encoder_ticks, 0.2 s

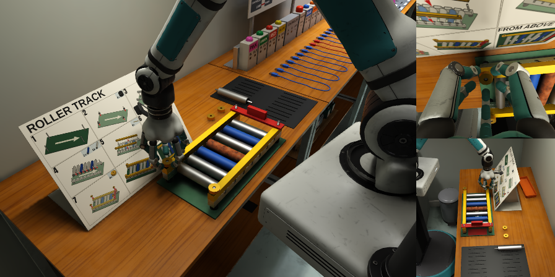R joints -22 33 112 0 35 161, 513 184 89, 0 -1 -100, -75 -66 1, 42, tips 0 -29 147, 27 -9 147, 17 24 147, -17 24 147, -28 -9 147. Torso joints 780. Base. Camera -41 501 662, 60 -50 -63, -65 -76 -1
1797,2425,3323,2045,2446,3877,42,0,-29,147,27,-9,147,17,24,147,-17,24,147,-28,-9,147,780,0,0,2048

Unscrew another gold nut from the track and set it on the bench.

1797,2438,3323,2044,2432,3917,42,0,-29,147,27,-9,147,17,24,147,-17,24,147,-28,-9,147,780,0,0,2048
